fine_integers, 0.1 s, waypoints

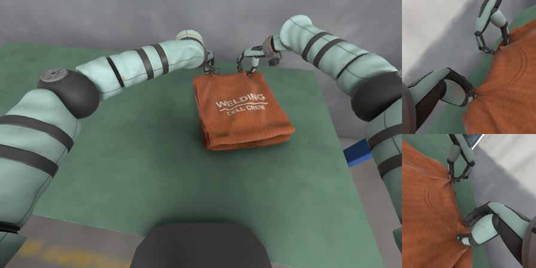R 732 -176 82, 6 8 -99, 64 76 10, 28, tips 13 19 104, 18 59 105, 3 59 105. L 710 -29 90, 19 -8 -98, -92 35 -20, 0, tips 14 -37 102, 18 -46 105, 3 -45 104. Base. Head 0 45. Camera 188 0 470, 53 0 -85, 0 -100 0
73207,-17571,8210,10630,29175,1502,2758,1334,1916,10431,1769,5932,10525,314,5937,10536,70995,-2878,8997,-17149,24878,-2594,0,1377,-3656,10243,1780,-4643,10476,341,-4463,10407,0,0,0,6,7857

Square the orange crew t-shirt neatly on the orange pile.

73226,-17614,8060,10583,29106,1734,2380,1234,2016,10431,1769,5732,10525,314,5737,10536,71017,-2910,8987,-17028,24891,-2702,0,1484,-4628,9846,1698,-3688,10080,359,-4228,10296,0,6,-3,9,7842
